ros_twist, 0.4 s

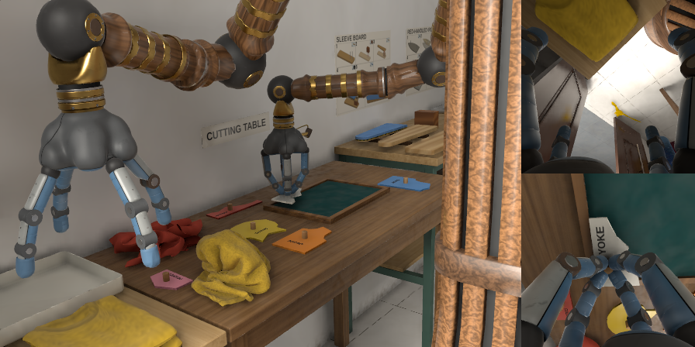R 617 -279 55, 0 0 -100, -69 73 0, 8, tips 0 -14 179, 14 0 178, 0 14 179, -14 0 179. L 302 516 242, 0 0 -100, 0 -100 0, 195, tips 0 110 179, 110 0 179, 0 -110 179, -110 0 179. Base. Camera -351 898 514, 65 -72 -26, -75 -66 -6

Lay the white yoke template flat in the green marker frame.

right_twist: {linear: {x: -0.001, y: 0.000, z: -0.034}, angular: {x: 0.00, y: 0.00, z: 0.00}}
right_gripper: {position: 0.000}
right_thumb: {thumb_x: 0.000, thumb_y: 0.000, thumb_z: 0.000}
right_index: {index_x: -0.004, index_y: 0.002, index_z: 0.000}
right_middle: {middle_x: 0.000, middle_y: 0.000, middle_z: 0.000}
right_ring: {ring_x: 0.002, ring_y: 0.000, ring_z: -0.002}
left_twist: {linear: {x: 0.000, y: 0.000, z: 0.000}, angular: {x: 0.00, y: 0.00, z: 0.00}}
left_gripper: {position: 0.195}
left_thumb: {thumb_x: 0.000, thumb_y: 0.000, thumb_z: 0.000}
left_index: {index_x: 0.000, index_y: 0.000, index_z: 0.000}
left_middle: {middle_x: 0.000, middle_y: 0.000, middle_z: 0.000}
left_ring: {ring_x: 0.000, ring_y: 0.000, ring_z: 0.000}
cmd_vel: {linear: {x: 0.000, y: 0.000}, angular: {z: 0.000}}
